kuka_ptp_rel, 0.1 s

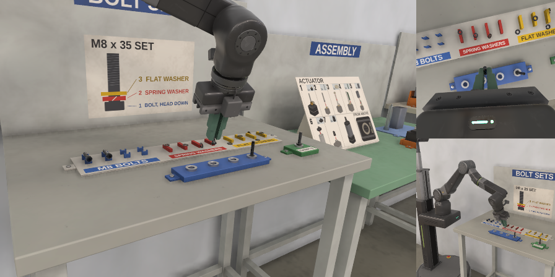R joints 15 58 49 25 70 85, 723 -144 936, 17 37 -91, 95 -32 5, 6. Torso joints 476. Base. Camera 258 -590 1116, 68 68 -29, 72 -70 6

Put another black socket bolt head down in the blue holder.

PTP_REL {A1 1.77, A2 2.17, A3 -3.41, A4 3.71, A5 2.74, A6 -1.17}
GRIP(0.3)
